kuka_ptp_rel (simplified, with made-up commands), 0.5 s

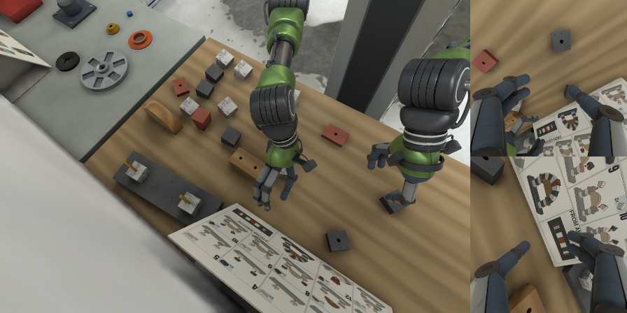R joints -32 0 102 17 -88 30, 506 64 84, 68 31 -67, 73 -21 65, 58, tips 0 -38 146, 12 37 146, -12 37 146. L joints -11 -26 139 -32 -87 -122, 340 226 142, 9 -6 -99, 63 78 1, 58, tips 0 38 145, 12 -37 146, -12 -37 146. Torso joints 726. Base. Camera 649 176 739, -23 -36 -91, -66 74 -13

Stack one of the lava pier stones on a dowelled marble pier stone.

R: PTP_REL {A1 -6.47, A2 18.20, A3 -23.14, A4 11.69, A5 -2.30, A6 28.94}
R: GRIP(58.3)
L: PTP_REL {A1 8.38, A2 -1.13, A3 -9.55, A4 -2.27, A5 4.66, A6 5.39}
L: GRIP(58.3)
